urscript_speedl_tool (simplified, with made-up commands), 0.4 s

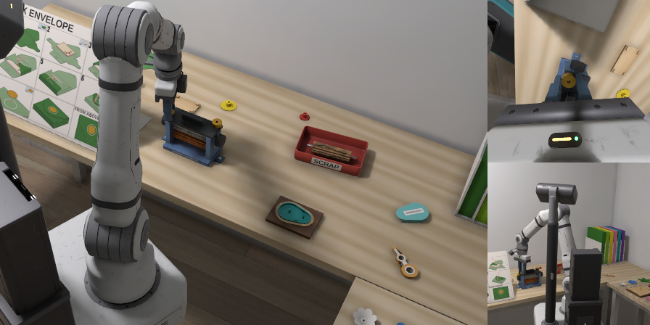R -127 1089 1269, 0 100 0, 10 0 99, 26. Base. Camera 1205, 4 70 71, 100 -6 0

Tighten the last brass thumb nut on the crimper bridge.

speedl(in_tool([0.000, 0.000, 0.000, 0.00, 0.00, 0.01]), a=5)
rq_move(160)
set_base([0.000, 0.000, 0.000])
